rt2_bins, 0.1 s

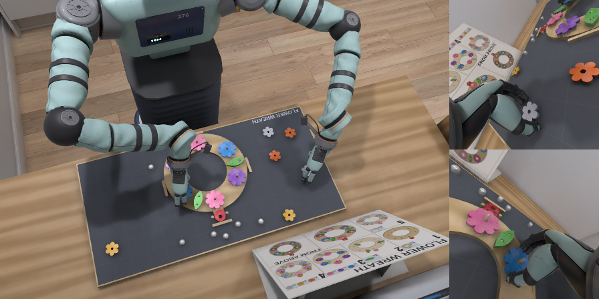R 498 -86 39, 0 0 -100, 92 -39 0, 46, tips 13 8 105, 21 66 105, 5 66 105. L 538 307 30, 0 0 -100, -82 58 0, 44, tips 13 -11 105, 20 -68 105, 5 -68 105. Base. Camera 848 -120 1128, -38 17 -91, 30 95 5

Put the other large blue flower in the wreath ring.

0 128 128 128 128 128 128 158 128 128 128 128 128 128 128 128 128 128 128 128 128 128 128 113 128 128 128 128 128 128 128 128 128 128 128 128
